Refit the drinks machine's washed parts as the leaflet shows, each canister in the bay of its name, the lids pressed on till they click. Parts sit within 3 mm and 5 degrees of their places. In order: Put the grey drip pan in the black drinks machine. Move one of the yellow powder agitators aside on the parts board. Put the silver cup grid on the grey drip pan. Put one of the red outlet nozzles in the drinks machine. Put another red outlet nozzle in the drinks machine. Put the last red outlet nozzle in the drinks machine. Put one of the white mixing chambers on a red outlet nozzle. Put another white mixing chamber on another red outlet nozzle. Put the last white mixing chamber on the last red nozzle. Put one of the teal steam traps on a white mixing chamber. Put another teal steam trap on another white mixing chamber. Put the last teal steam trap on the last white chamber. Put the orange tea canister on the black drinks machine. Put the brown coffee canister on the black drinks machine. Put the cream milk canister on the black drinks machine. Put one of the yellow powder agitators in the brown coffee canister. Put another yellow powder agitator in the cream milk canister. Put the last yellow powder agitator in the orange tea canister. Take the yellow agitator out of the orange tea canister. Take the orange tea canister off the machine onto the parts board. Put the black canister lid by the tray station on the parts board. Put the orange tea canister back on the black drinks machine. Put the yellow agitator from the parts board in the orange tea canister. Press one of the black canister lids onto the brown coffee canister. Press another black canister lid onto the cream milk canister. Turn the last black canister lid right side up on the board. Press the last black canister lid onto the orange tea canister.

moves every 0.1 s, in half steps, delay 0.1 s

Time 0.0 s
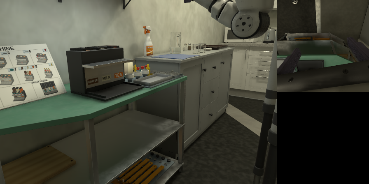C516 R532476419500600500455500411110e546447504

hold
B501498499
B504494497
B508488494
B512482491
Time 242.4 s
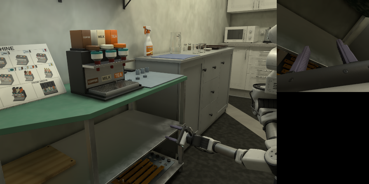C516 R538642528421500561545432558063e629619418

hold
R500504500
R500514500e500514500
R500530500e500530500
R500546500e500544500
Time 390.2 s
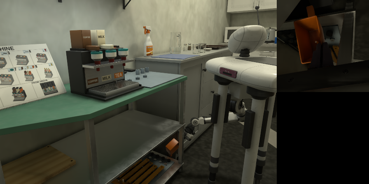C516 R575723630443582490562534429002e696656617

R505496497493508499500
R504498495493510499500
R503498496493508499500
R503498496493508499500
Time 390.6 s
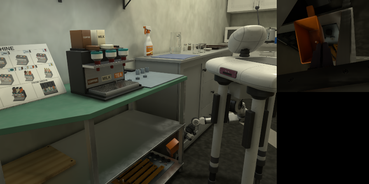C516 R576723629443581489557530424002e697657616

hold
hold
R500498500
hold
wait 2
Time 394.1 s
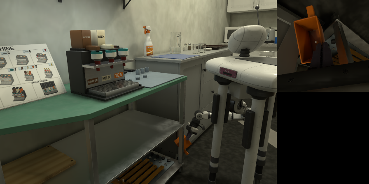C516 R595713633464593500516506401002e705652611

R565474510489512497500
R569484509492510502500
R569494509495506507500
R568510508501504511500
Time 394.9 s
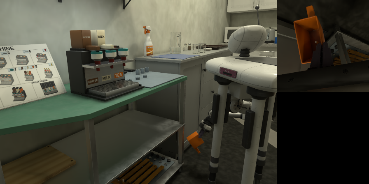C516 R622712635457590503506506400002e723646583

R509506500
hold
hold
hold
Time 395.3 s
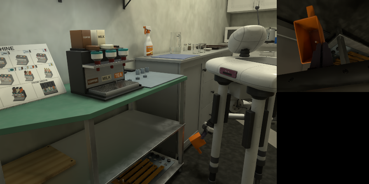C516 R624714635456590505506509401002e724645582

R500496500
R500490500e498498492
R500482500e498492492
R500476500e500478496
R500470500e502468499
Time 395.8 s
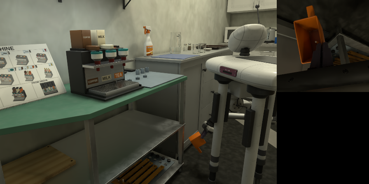C516 R624711635456590505506509401002e723643581

R500462500e502462499
R500458500e502458499
R500452500e502454499
R500446500e502450499
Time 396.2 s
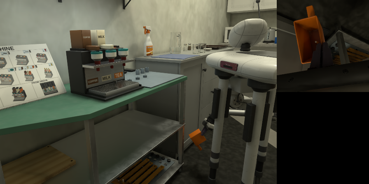C516 R624703635456590505506509401002e724635581

R500444500e502450499
R500448500e502452499
R500454500e502454499
R500458500501500502500e502456499
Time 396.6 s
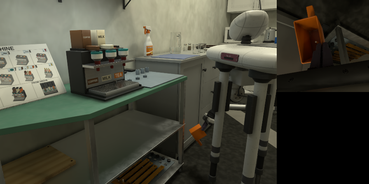C516 R624692635456590505506509401002e724625581

R500460500e501460497
R500458500e499462498
R498458501e500462500
R500464500e500464500
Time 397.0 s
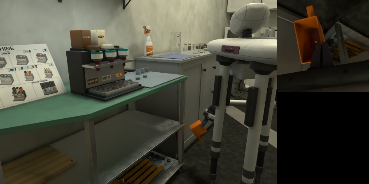C516 R624685635456590506506509401002e724618581

R500464500e500464500
R500464500e499464498
R500458500e500460500
R500462500e500462500
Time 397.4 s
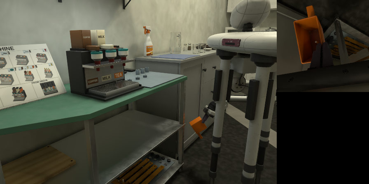C516 R624677635456590506506509401002e724610581

R500464500e499464498
R500464500e499464498
R500460500e500462500
R500462500e500462500
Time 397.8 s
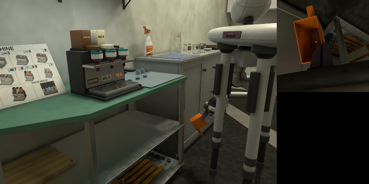C516 R624668635456590506506509401002e724601581

R500462500e500462500
R500464500e499464498
R500460500e499462498
R500460500e499460498
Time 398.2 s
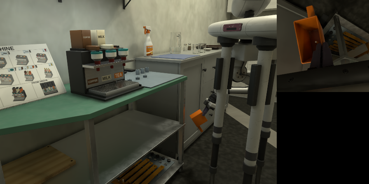C516 R624660635456590506506509401002e724593581

R500458500e500458500
R500460500e500460500
R500458500e500460500
R500458500e500460500
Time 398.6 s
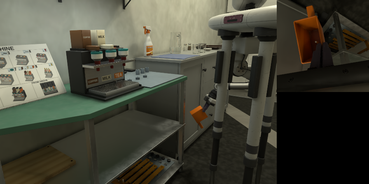C516 R624652635456590506506509401002e724584581

R500460500e500462500
R500464500e499464498
R500462500e499462498
R500458500e500458500
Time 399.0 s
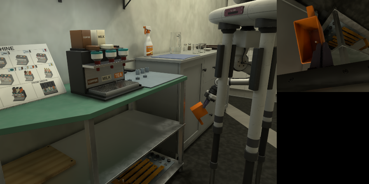C516 R624644635456590505506509401002e724576581

R500458500e500460500
R500460500e500462500
R500462500e499464498
R500462500e499462498
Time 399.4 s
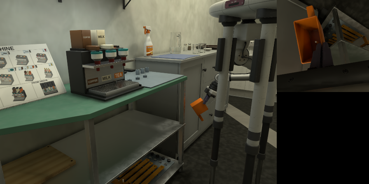C516 R624636635456590506506509401002e724570581

R500460500e499460498
R500458500e500458500
R500458500e500458500
R500458500e500458500
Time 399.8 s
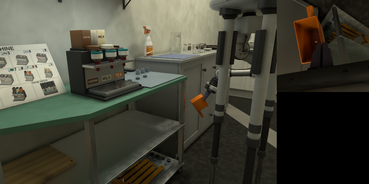C516 R624627635456590506506509401002e724559581

R500458500e500458500
R500458500e500460500
R500462500e499462498
R500468500e498464497
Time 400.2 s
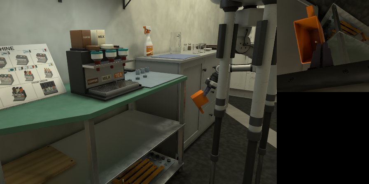C516 R624618635456590506506509401002e724551581

R500476500e498470497
R500482500e499480498
Re500490500
R502494499
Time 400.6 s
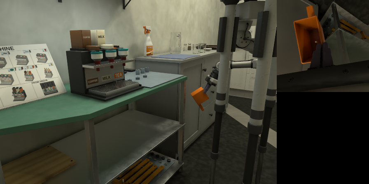C516 R624614635456590506506509401002e723547581

hold
hold
hold
R500496500
R500486500e498488501
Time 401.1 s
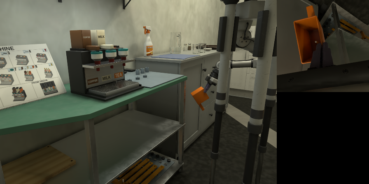C516 R624614635456590506506509401002e724546581

R500470500e498472501
R498454501e501458502
R500448500e501456502
R500454500e500460500
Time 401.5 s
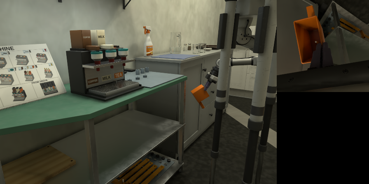C516 R624608635456590506506509401002e724541581

R500460500e499462498
R500462500e499462498
R500460500e500460500
R500462500e500462500
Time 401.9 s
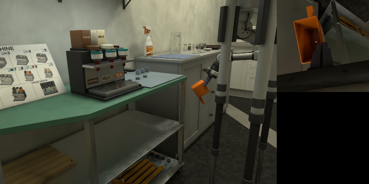C516 R624599635456590506506509401002e724533581

R500468500e497466499
R500482500e496476497
hold
hold
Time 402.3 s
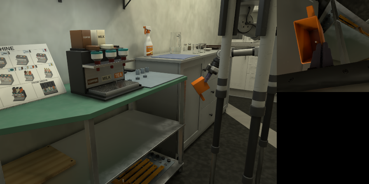C516 R624593635456590505506509401002e724526581

hold
hold
R502476503496508493500
R502450508491518489500
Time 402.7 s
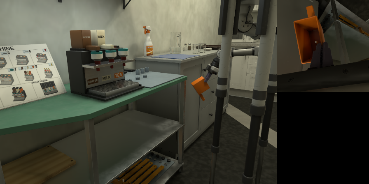C516 R624593635456590505505508400002e724525582

R504428511487524485500
R505418513485528481500
R505412513483530478500
R504412511483530478500
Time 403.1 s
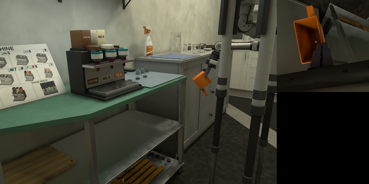C516 R625577638469595503487499401002e722518594

R498412508483530478500
R488414500486530478500e468444582
R472418486486530478500e456442589
R456422470484530479500e444440593
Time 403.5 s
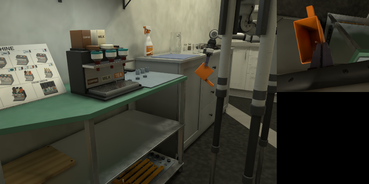C516 R624561639483599498467492406002e718510606

R439428456484528479500
R429434446484528479500
R424436442485528481500
R422438443486526483500
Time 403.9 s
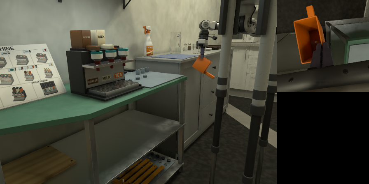C516 R610543629499599488444489418002e698496631

R419442445486526483500e387448572
R414450449486526483500
R409462459488524482500
R404474471488522484500
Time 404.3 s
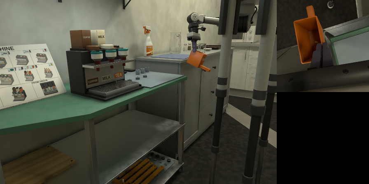C516 R594533619507597479430489429002e680488642

R402486481489520485500e383476529
R403498490491518489500e396486519
R405506498492516491500e401496512
R408512503492514491500e407504506
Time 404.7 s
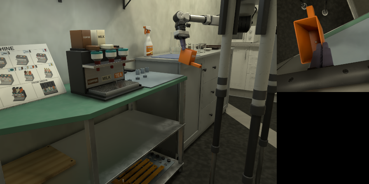C516 R571530614514594469419493442002e650483649

R409516505492514491500e404510501
R409516505493514492500e406510495
R410516507493512492500e410508491
R408516508493512492500e412510485
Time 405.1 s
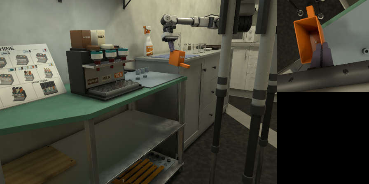C516 R552533615517591462413496451002e630485649

R408516508495514491500e409512480
R410516507495514491500e406512475
R421514505495512491500e421512473
R437514506494508494500e438510475
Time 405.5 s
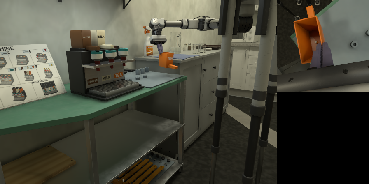C516 R533535616519588456408500460002e611487644

R463510504
R489502504500502500500
R501500502
hold
